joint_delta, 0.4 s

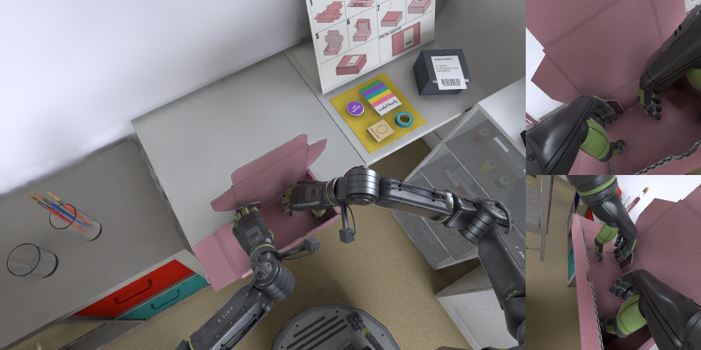R joints 42 35 -49 107 55 -70 1, 471 -84 18, 0 0 -100, 62 78 0, 49, tips 15 16 125, 21 79 126, 4 80 126, -13 80 121, -27 82 109. L joints 50 28 -72 113 9 -79 80, 495 29 24, 23 -16 -96, -97 -1 -23, 39, tips 14 -19 124, 21 -73 125, 4 -73 125, -12 -75 121, -27 -77 109. Torso joints 388. Base. Camera 286 116 903, 34 -17 -92, -49 -87 -2

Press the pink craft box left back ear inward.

R498496491488496495497505t500497500i500504500m500501501r500500500l500501499 L504492499486500504495502t501500500i500499500m501498500r500500500l500499500 B500500500
